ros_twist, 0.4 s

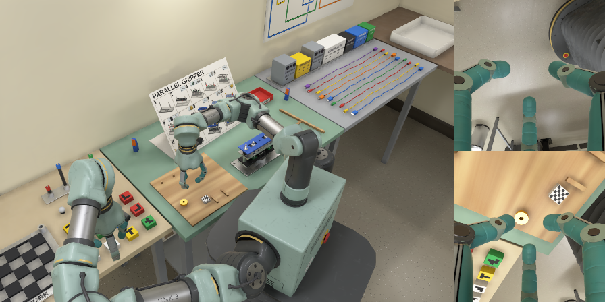R 435 -93 115, -1 0 -100, -95 30 1, 37, tips 0 -27 146, 23 13 146, -23 13 146. L 354 323 298, 0 0 -100, 0 -100 0, 50, tips 0 33 147, 29 -16 147, -29 -17 146. Base. Camera -174 647 1130, 39 -63 -67, -84 -55 3

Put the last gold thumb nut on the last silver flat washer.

right_twist: {linear: {x: 0.003, y: 0.026, z: -0.080}, angular: {x: 0.01, y: 0.00, z: 0.42}}
right_gripper: {position: 0.037}
right_thumb: {thumb_x: 0.000, thumb_y: 0.000, thumb_z: 0.000}
right_index: {index_x: 0.000, index_y: 0.000, index_z: 0.000}
right_middle: {middle_x: 0.000, middle_y: 0.000, middle_z: 0.000}
left_twist: {linear: {x: 0.000, y: 0.000, z: 0.000}, angular: {x: 0.00, y: 0.00, z: 0.00}}
left_gripper: {position: 0.051}
left_thumb: {thumb_x: 0.000, thumb_y: 0.000, thumb_z: 0.000}
left_index: {index_x: 0.000, index_y: 0.000, index_z: 0.000}
left_middle: {middle_x: 0.000, middle_y: 0.000, middle_z: 0.000}
cmd_vel: {linear: {x: 0.000, y: 0.000}, angular: {z: 0.000}}
